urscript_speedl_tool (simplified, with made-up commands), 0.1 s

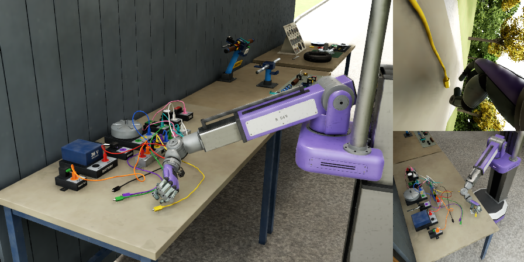R -129 770 1282, -65 59 -48, 55 -7 -83, 5, tips 17 30 103, 18 65 105, 6 36 86, -8 31 77, -18 32 70. Base. Camera 805, 0 37 93, 100 -1 0

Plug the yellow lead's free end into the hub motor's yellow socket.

speedl(in_tool([0.068, -0.006, 0.047, 0.07, 0.00, 0.07]), a=5)
rq_move(246)
set_thumb([-0.010, -0.062, 0.015])
set_index([-0.012, 0.074, 0.028])
set_middle([0.000, 0.015, 0.039])
set_ring([0.000, 0.013, 0.045])
set_little([-0.013, 0.002, 0.038])
set_base([0.000, 0.000, 0.00])
